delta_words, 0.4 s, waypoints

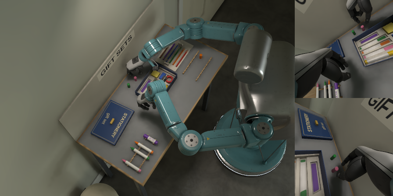R -178 1736 916, 1 100 -4, -99 0 -11, 13, tips 15 27 125, 16 66 125, 6 44 75. L -98 1702 712, 28 95 -15, 93 -31 -19, 18, tips 15 -30 125, 23 -63 125, 6 -64 126. Base. Camera 1799, -6 91 41, 100 7 0

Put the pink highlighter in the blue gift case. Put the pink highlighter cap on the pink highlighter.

R left 6 down 7 near 4 tipaway 2 cw 2 open 1t500500500i500500500m500500500 L left 36 down 4 near 107 tipaway 2 ccw 27 tipleft 7 close 1t500500500i500500500m500500500 B500500500
